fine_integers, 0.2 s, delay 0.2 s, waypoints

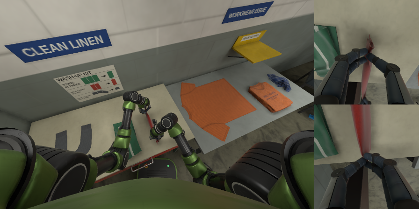R 302 3 1003, 0 0 -100, 37 -93 0, 0, tips 0 -10 144, 12 2 146, -12 1 146. L 510 100 1004, -1 0 -100, 38 -93 -1, 0, tips 0 8 145, 12 -6 146, -12 -6 146. Base. Camera 102 0 1746, 53 0 -84, 1 -100 0
30197,267,100328,-30821,-5962,48,0,0,-959,14371,1152,198,14570,-1151,62,14582,50985,9971,100368,-30796,-6004,93,0,0,754,14482,1151,-557,14608,-1152,-554,14577,0,0,0

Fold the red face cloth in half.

29880,916,98237,-30873,-6010,-144,0,0,1045,13326,1152,-1453,13683,-1152,-1597,13624,51617,8481,98333,-30791,-6015,66,0,0,-1476,13193,1151,1160,13713,-1152,1113,13732,1,-1,-2
